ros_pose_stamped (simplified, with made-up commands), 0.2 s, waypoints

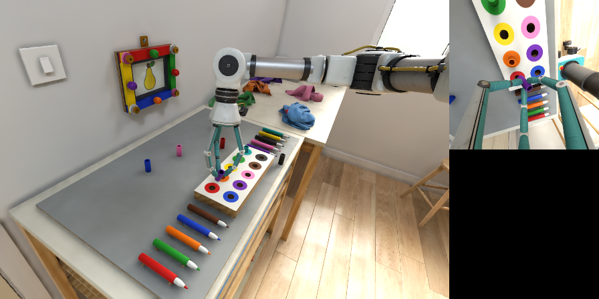R 476 -309 103, -11 20 -97, -72 66 22, 13, tips 0 -11 198, 13 6 199, -13 7 199. Base. Camera 240 153 529, 37 -75 -56, -86 -50 9
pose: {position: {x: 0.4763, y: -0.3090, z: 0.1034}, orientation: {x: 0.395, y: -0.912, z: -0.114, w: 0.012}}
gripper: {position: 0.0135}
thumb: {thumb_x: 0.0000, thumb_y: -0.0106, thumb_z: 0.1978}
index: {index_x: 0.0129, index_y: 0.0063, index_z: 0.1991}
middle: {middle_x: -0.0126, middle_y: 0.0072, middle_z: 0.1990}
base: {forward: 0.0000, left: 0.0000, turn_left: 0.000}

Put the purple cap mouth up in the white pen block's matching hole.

pose: {position: {x: 0.4534, y: -0.3352, z: 0.1032}, orientation: {x: 0.348, y: -0.912, z: -0.209, w: 0.056}}
gripper: {position: 0.0000}
thumb: {thumb_x: 0.0000, thumb_y: -0.0091, thumb_z: 0.1971}
index: {index_x: -0.0093, index_y: 0.0032, index_z: 0.1915}
middle: {middle_x: 0.0092, middle_y: 0.0038, middle_z: 0.1910}
base: {forward: 0.0001, left: 0.0001, turn_left: 0.000}
